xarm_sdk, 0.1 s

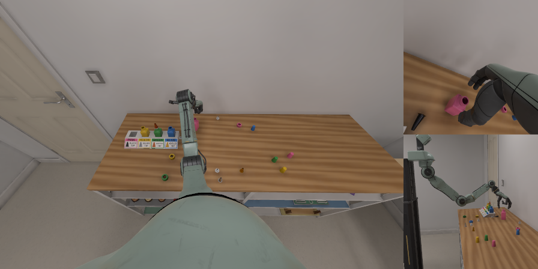R 789 111 129, -1 -4 -100, 96 -28 0, 75, tips 19 9 149, 31 103 150, 9 103 150, -13 48 79. Base. Head 5 50. Camera 106 6 758, 64 5 -77, 8 -100 0
arm.set_servo_cartesian([789.1, 110.5, 128.6, -180.0, 2.6, 73.5])
arm.set_gripper_position(556)
arm.move_thumb(19.4, 8.7, 148.6)
arm.move_index(31.0, 103.1, 150.2)
arm.move_middle(8.5, 103.4, 149.8)
arm.move_ring(-13.4, 48.2, 79.5)
base.move(0.0, 0.0, 0.0)
head.move(4.6, 50.4)

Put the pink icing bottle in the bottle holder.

arm.set_servo_cartesian([789.6, 109.9, 126.3, -179.9, 0.3, 73.2])
arm.set_gripper_position(559)
arm.move_thumb(19.6, 9.2, 148.6)
arm.move_index(31.0, 102.9, 150.2)
arm.move_middle(8.5, 102.7, 149.8)
arm.move_ring(-13.5, 48.1, 79.5)
head.move(4.7, 50.4)
